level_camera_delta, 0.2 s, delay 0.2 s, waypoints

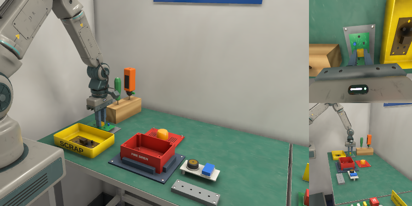R -212 456 954, 0 100 1, -47 1 -88, 19. Base. Camera 486, 1 35 94, 100 -4 0

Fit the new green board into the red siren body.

R501484499500500500481 B500500500
